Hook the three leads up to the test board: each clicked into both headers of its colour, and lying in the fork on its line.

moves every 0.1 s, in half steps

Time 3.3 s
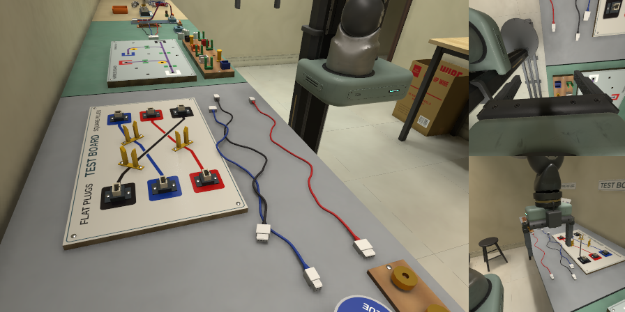C535 R517530480500600500405500470110e598439502

R500500500500500500460
R499504496500506500460
R495508491503516501460
R489518481505536502462
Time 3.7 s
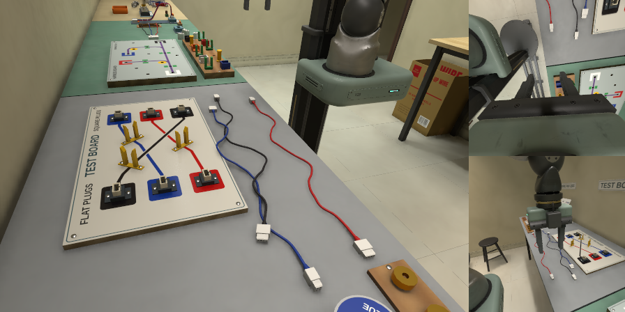C535 R516531479500600501402500479038e597438501

R482530470506558504500
R479538461508572505500
R477542457509578507500
R475542456510580509500
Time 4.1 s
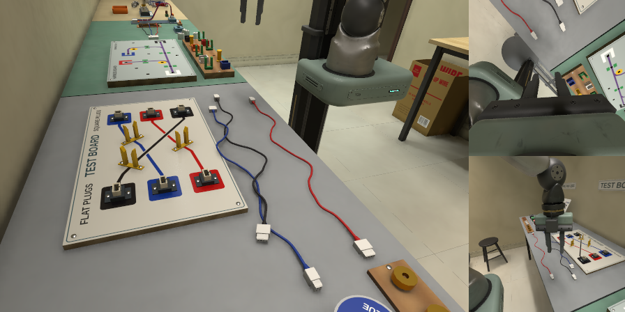C535 R511540470498600509406495533032e590437488

R474542454508582510500
R474542454507582512500
R477542455508582514500
R477542457506580515500
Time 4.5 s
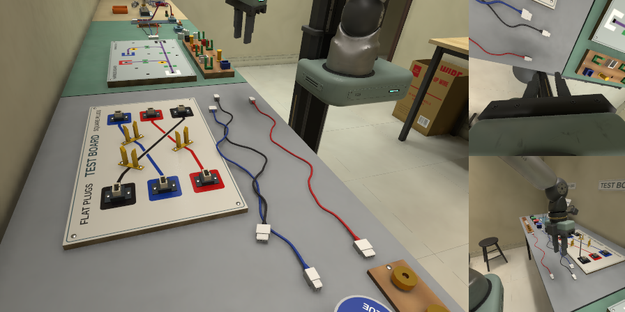C535 R506549460497599517443484581032e580439472

R475542456506580517500
R475542456507582519500
R476544453506584521500
R474544454507582523500
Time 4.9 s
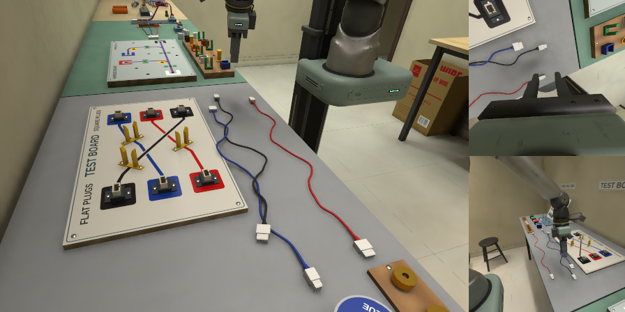C535 R500559451495597525504475597032e573444453

R475542456505580524500
R475542456505578526500
R475542456506578528500
R477544455504578528500
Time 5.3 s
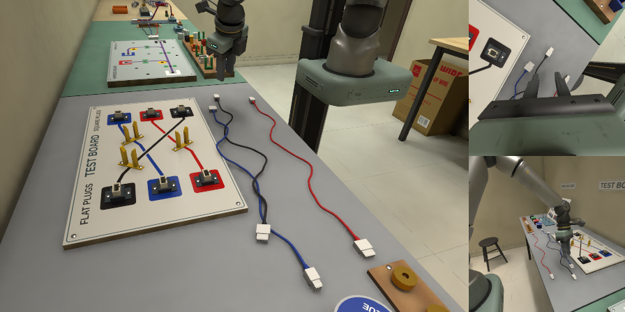C535 R494568441494594533562478575032e569456433

R477544457503576531500
R476544458505574530500
R477546457504570528500
R482540468503556525500
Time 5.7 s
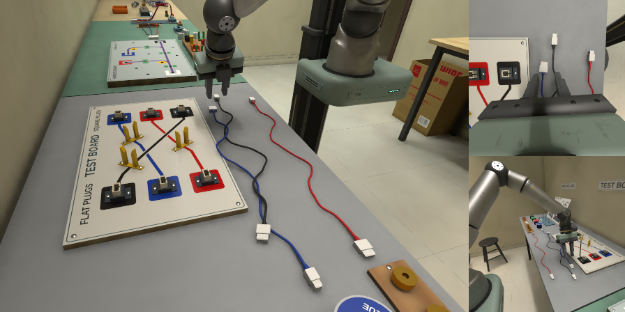C535 R489578432493591540595493531032e568472414

R488528479501538519500
R493516488500520511500
hold
R500500500500502500500
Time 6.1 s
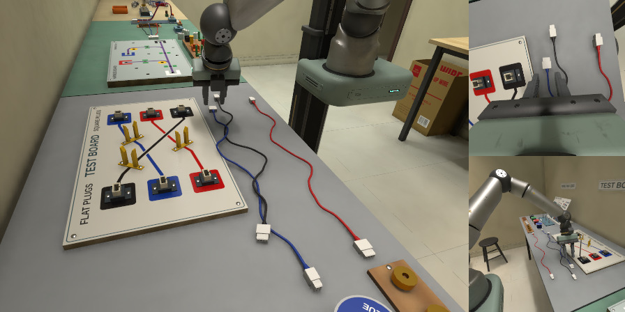C535 R488581430493591541598500517032e568479409

hold
hold
R500506504500498500495
R498514511
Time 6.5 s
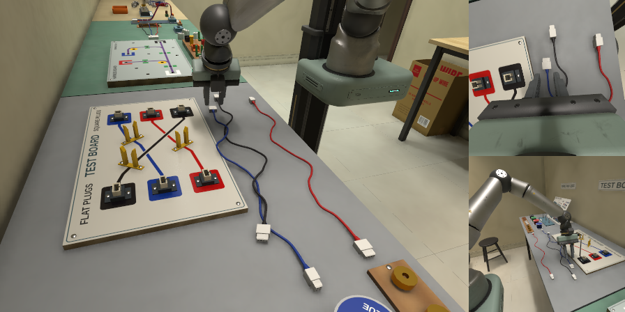C535 R488582430493591542598500518027e568479409

R498520518500500500500
R499524520
R499526520
R497526516
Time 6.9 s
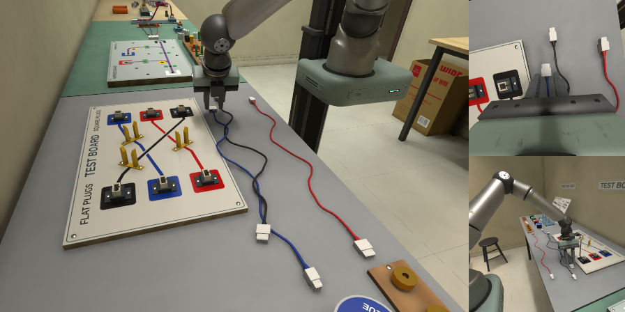C535 R488587434493591542598500518027e565481409

R499522513
R497518510
R500510504
hold
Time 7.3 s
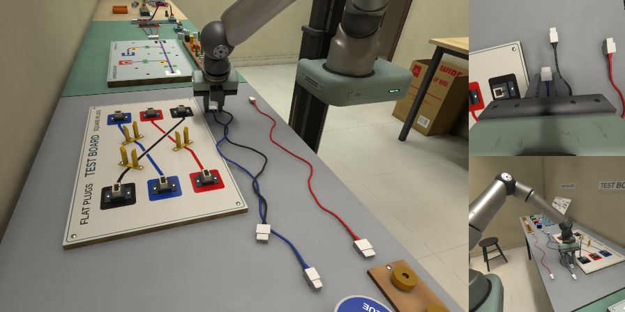C535 R487590436493591542598500517027e564482408

hold
R500500500500500500493
hold
hold
hold
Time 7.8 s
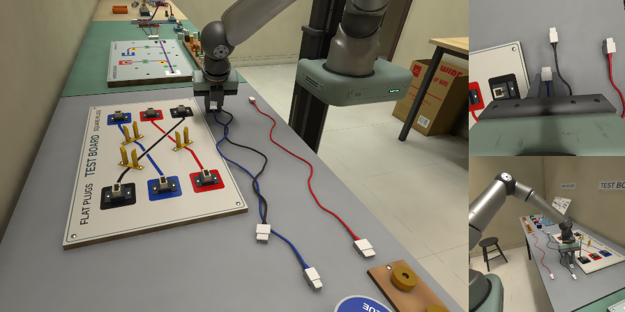C535 R487590436493591542598500517022e564482408

R500498500500498500500
R500492500499496498500
R499482503496488491500
R496476506494472479500
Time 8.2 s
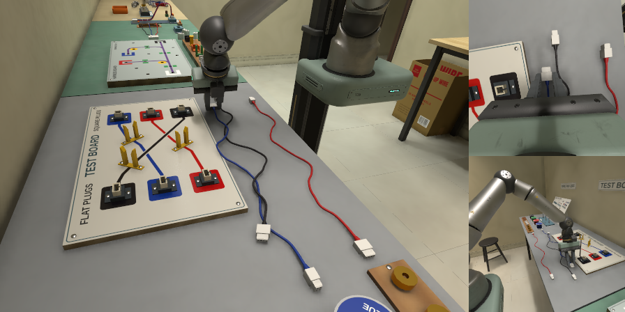C535 R487588436494592539597495525022e563480410

R493474511492456467500
R490476514488442457500
R490480514486436452500
R490486514484434452500
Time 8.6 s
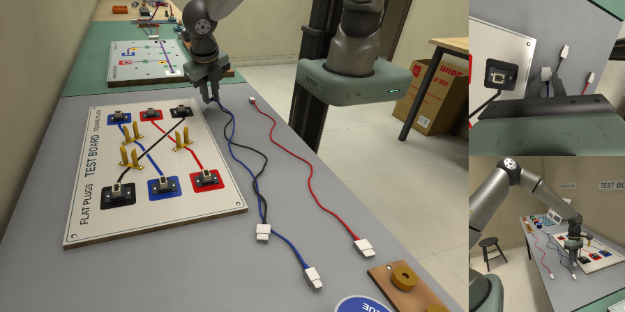C535 R485583439509594532571471565022e552472423

R490492512479434455500
R490496514476436458500
R490498514472436459500
R492500512470434460500
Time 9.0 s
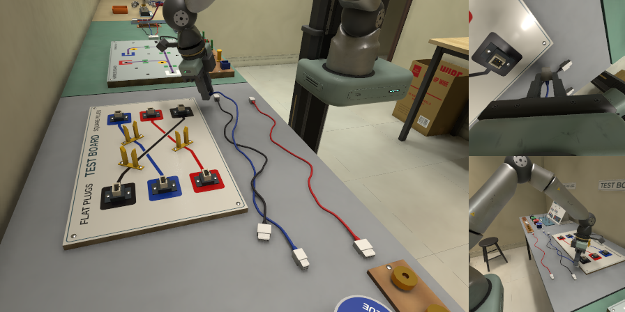C535 R483582442526594522521472594022e540471436

R492502514467434463500
R492502514466438466500
R493504511470450471500
R496506506478466481500
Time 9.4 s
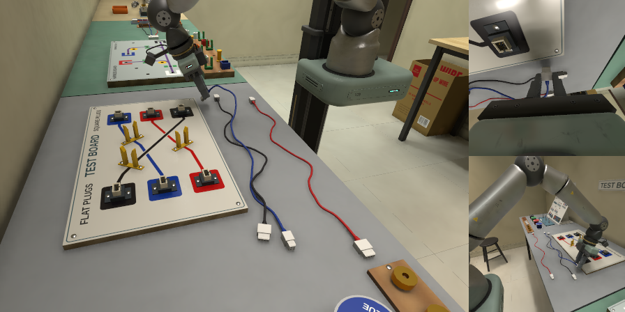C535 R482583445541590514476496597022e529474446

R499504503488480490500
R499500503
hold
hold
hold
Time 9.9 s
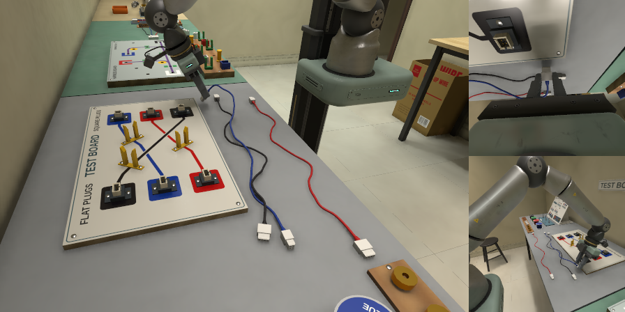C535 R481583445542590513470500595022e527475448

R495510498498500501500
R490516495498500505500
R487516494496500517500
R487508494492500529500
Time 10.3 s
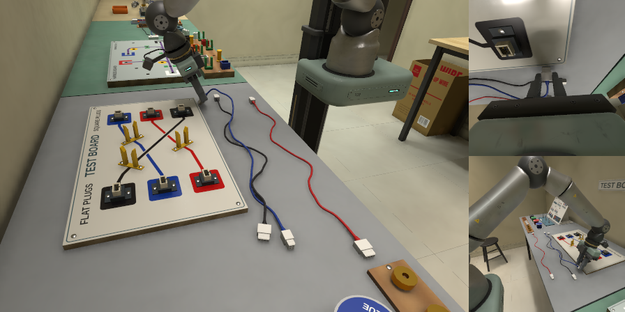C535 R480586444537592512470500595022e527475448

R490504497487500539500
R491502499486500542500
R493498498486500542497
R492498496486500544500
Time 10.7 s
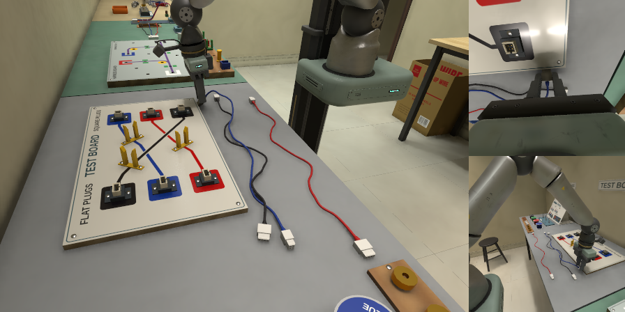C535 R478587444509600502470501595022e536464451

R492498496486500544500
R492496496487500539500
R488494496491500527500
R482490496495500515500
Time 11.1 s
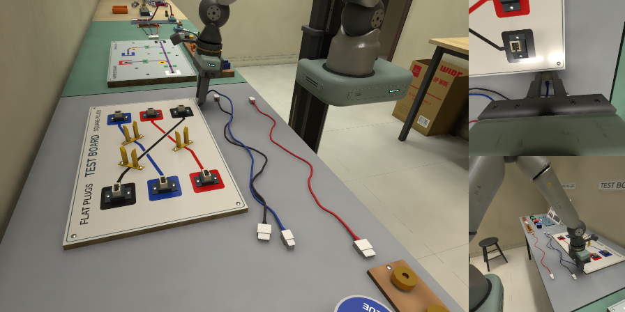C535 R477586444482598494470500595022e543457456

R478492493498500507500
R481496494
hold
R493500498
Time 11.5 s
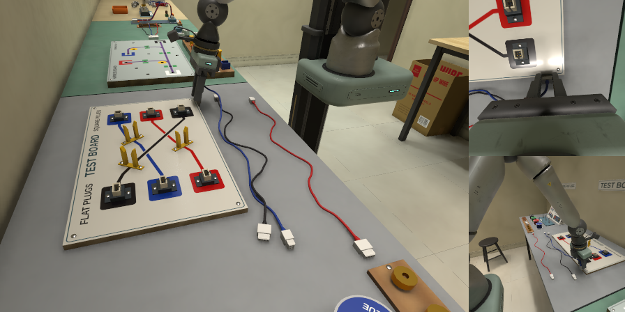C535 R474585443479598493470500595022e543457456

hold
hold
hold
R499492498499500503490
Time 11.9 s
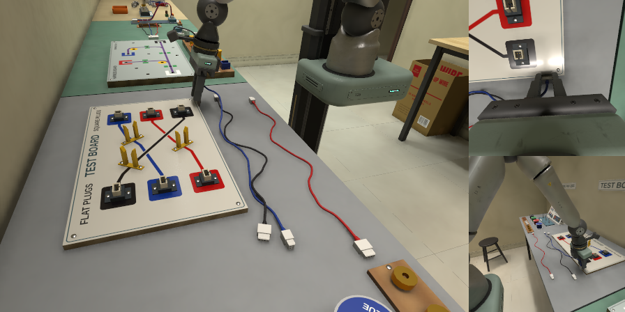C535 R474585443479598493470500595021e543457456

R500480494499500503490
R501458480500500500490
R503440467
R501426451501500497500
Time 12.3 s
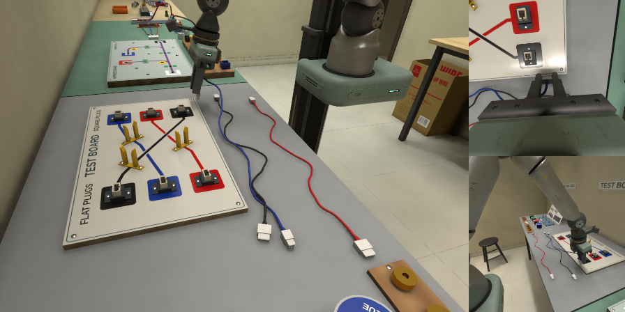C535 R474576439478597493470500595021e548454455

R496422438
R495426429501500497500
R495436425
R495456412501500497500
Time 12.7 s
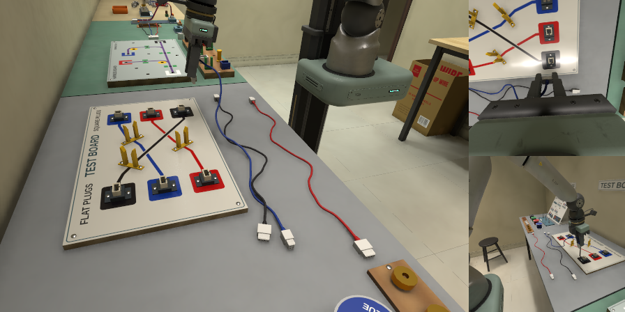C535 R473560424480598494470500595021e556451451

R493478402
R493494396501500497500
R493500396499500496500
R492500394499500496500
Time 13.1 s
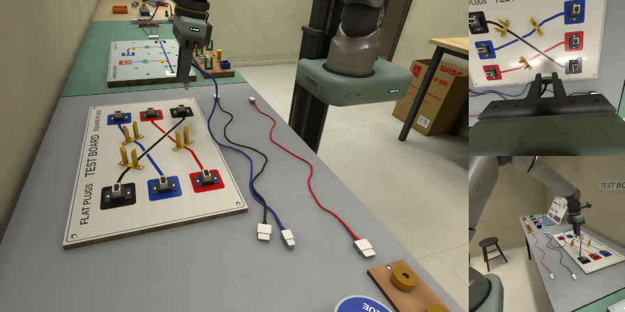C535 R472557402482598494470500595021e554458440

R493500396
R495500395499500498500
R493502396
R493504396501500497500
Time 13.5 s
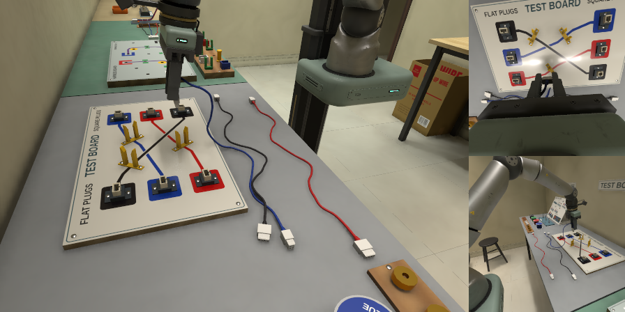C535 R470557378484599495470501595021e550468428

R494510400
R495526412499498498500
R495542425
R494556438499500498500
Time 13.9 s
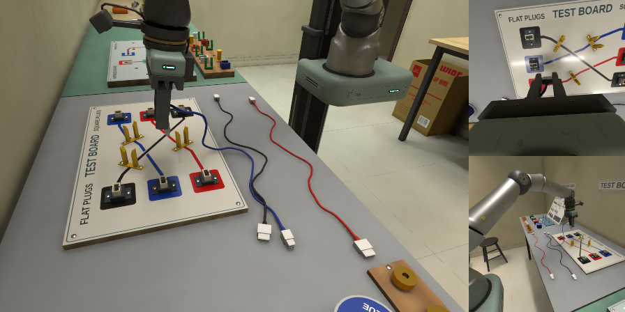C535 R469563359486599495470500595021e545484418

R497562446
R496556461
R498546473
R499530485
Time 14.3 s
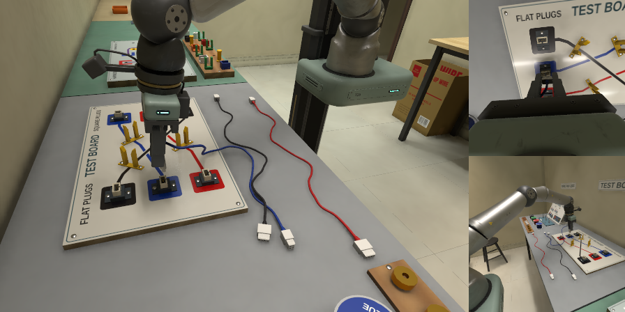C535 R468575350487599495470500595021e541498412

R500518494
hold
hold
hold
hold
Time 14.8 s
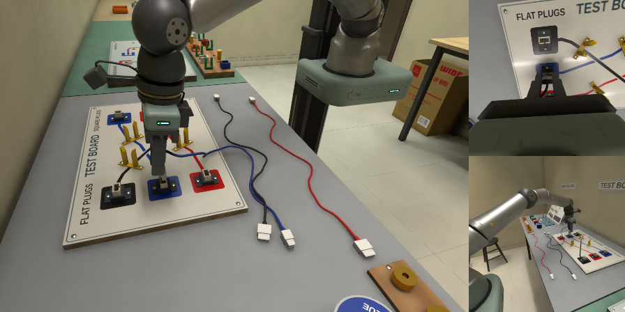C535 R468577349487599495470501595021e541500412

hold
R498502501499500503500
R498504501498500507500
R500506500
R500508500501500502500
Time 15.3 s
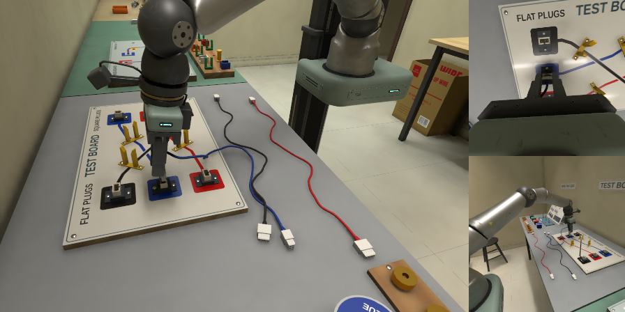C535 R468578349484598494470500595021e542498412

R498510501
R500512500
R500520500
R501528502
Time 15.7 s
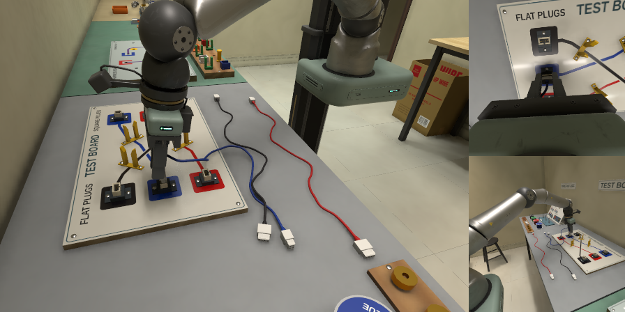C535 R468579349483598495470500595021e542499411

R501534502
R503540503
R503540503
R503530503
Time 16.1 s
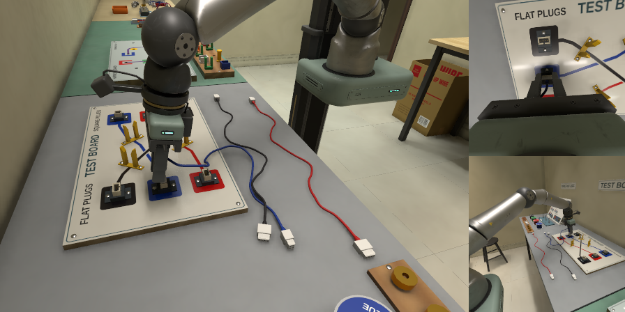C535 R468581349482598494470501595021e542499411

R503520501
R501510502
R500504500
R500502500
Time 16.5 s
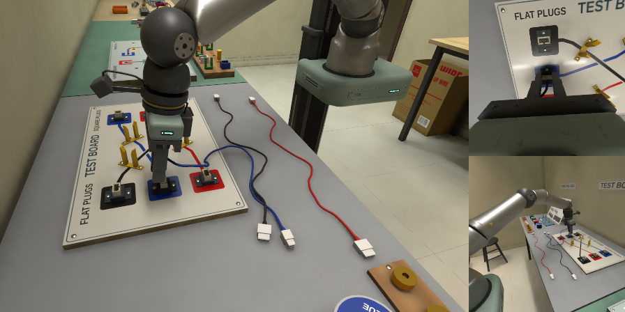C535 R468581349483598494470500595021e542499411

R500500500
hold
hold
R500500500500500500511
hold
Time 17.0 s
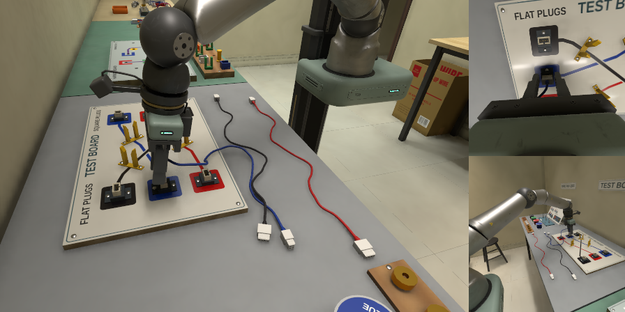C535 R468581349483598494470500595032e542499411

hold
hold
R501494502
R503480503
R509458501500498500500
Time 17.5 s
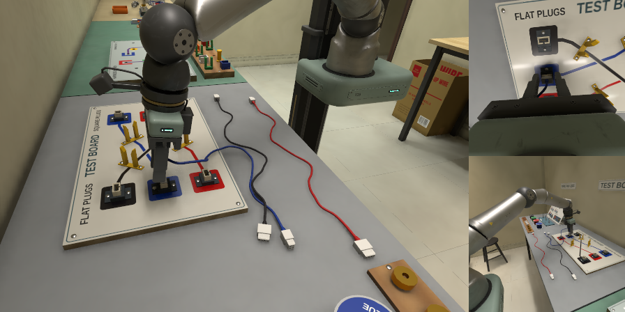C535 R468579349483598494470500595032e542498411

R515436501500496500500
R532426494498484501500
R554432484496466500500
R575452472492448501500
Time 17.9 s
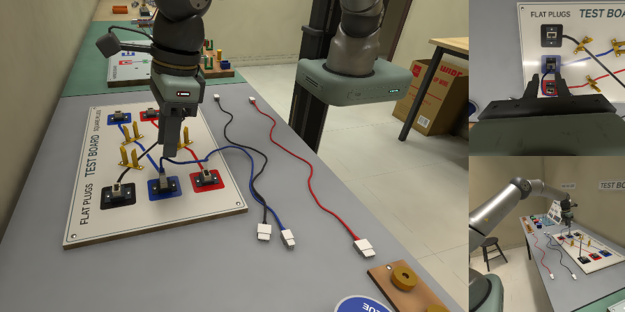C535 R475564348484598490457502590032e548486414

R592476465487434505500
R601496462485426506500
R600512460486428509500
R587532465485436512500
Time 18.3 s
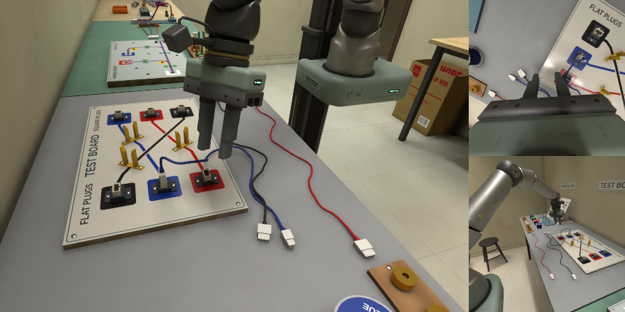C535 R496563339489596473417506556032e555473421

R576552469487448511500
R560564477488458509500
R554570480490462508500
R543558484492470507500
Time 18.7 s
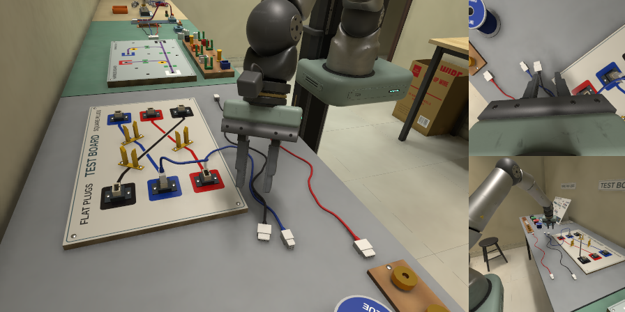C535 R510576334493592462403502523032e553473422

R530540489494480507500
R517522494497488503500
hold
hold
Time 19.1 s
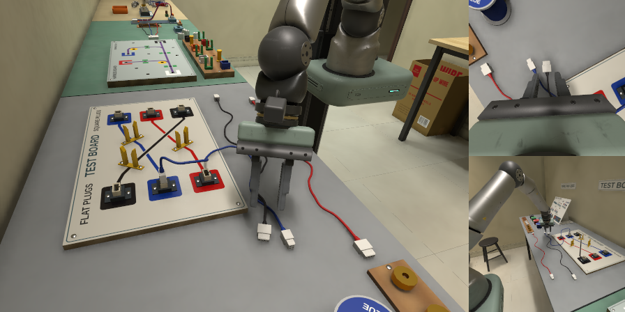C535 R515581332494591458401500513032e552474421

R498500501
hold
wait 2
R499506496500500500496
R500514494
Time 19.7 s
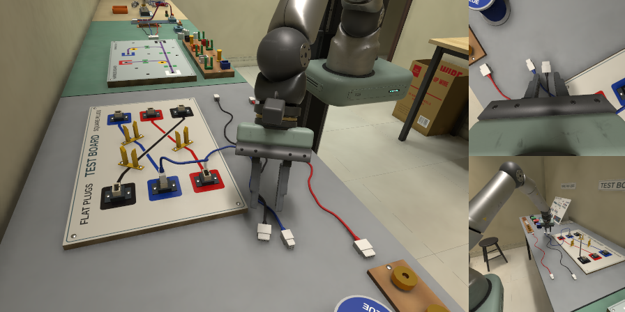C535 R514582331495591458401500513028e551475421

R498522490
R498526488
R498526488
R500526487
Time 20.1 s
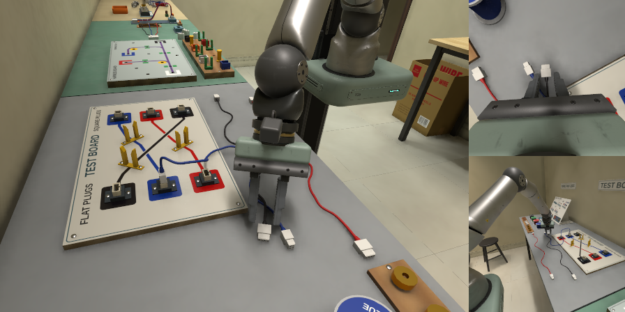C535 R514588329495591459401500513028e550479418

R498522490
R499516492
R499508496498500501500
hold
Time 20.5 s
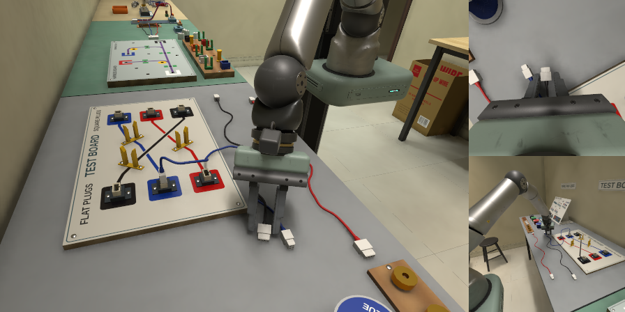C535 R514590328494591458401500513028e549482416

R500502500
hold
R500502500500500500492
hold
hold
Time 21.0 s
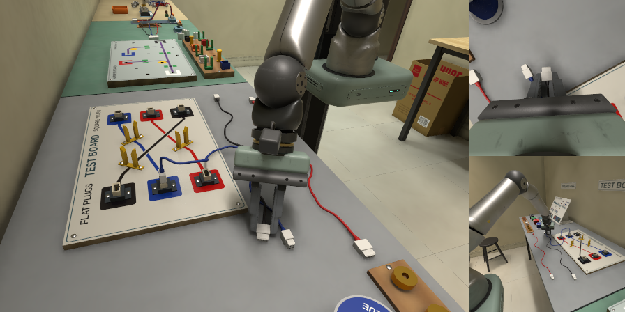C535 R514590327494590458401500513021e549482416

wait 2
R499494503501502497500
R498482507504508494500
R495468521513522482500
R496460536524538467500
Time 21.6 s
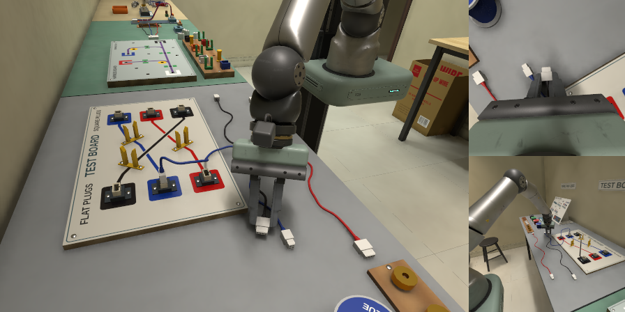C535 R514587330497593462402506521022e551480417

R490470548532552460500
R491486555539560455500
R492496559544564458500
R490500559548566463500
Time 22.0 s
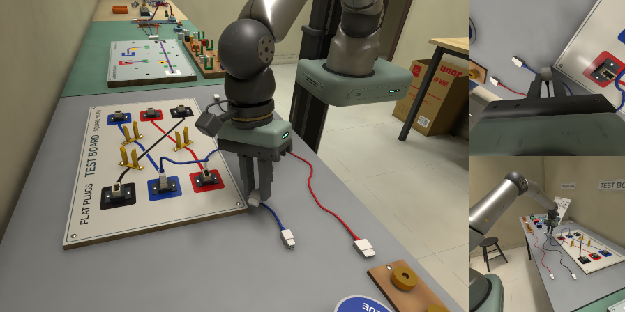C535 R512582341516598486426522564022e550484414

R492502559552564468500
R491504557551560472500
R493506543541544478500
R495506527527528488500
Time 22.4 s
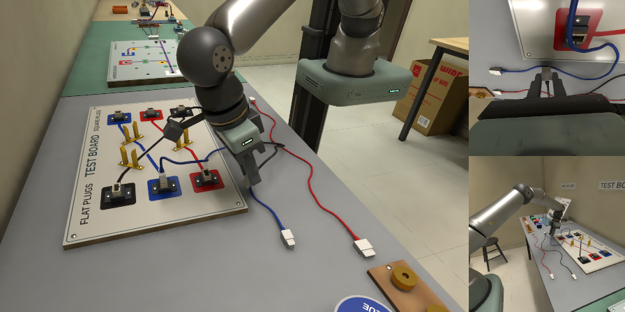C535 R510583353536593509464505593022e545496411

R499504513515514494500
hold
hold
hold
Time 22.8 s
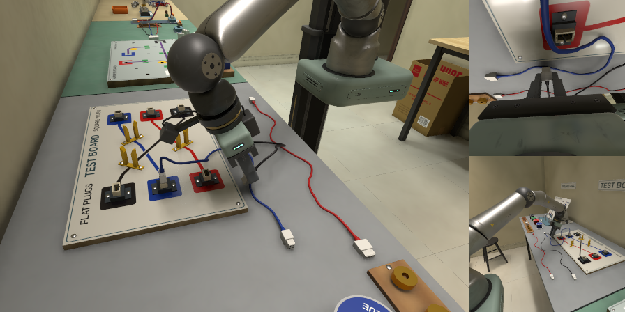C535 R510583355539591513470499595022e544498410

R496510500499500503500
R490518497496500508500
R488516496493500520500
R488508496489500532500
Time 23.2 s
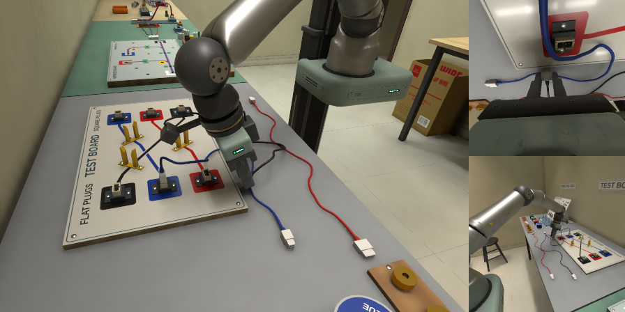C535 R508586354529595509470500595022e545496410

R490502495487500539500
R490500495486500544500
R490498497485500546497
R494496500485500546500
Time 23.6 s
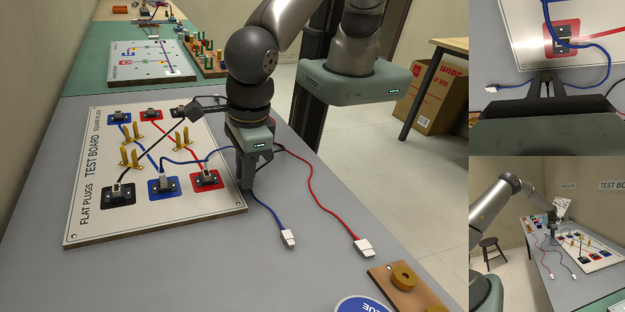C535 R507587353497600499470500595022e559482411

R494498500485500546500
R493500498485500546500
R493498498485500546500
R493496498486500544500
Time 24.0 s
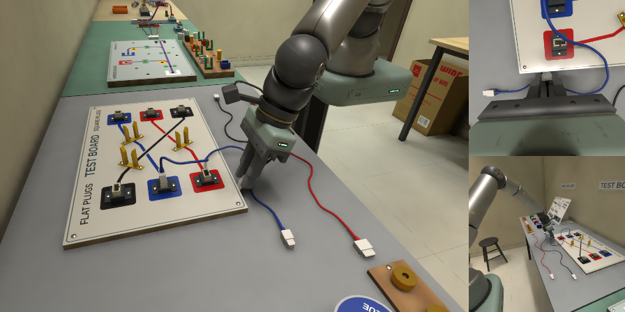C535 R506586353464592488470500595022e576475409

R488492496490500530500
R483492494495500515500
R480494493498500507500
R485498493
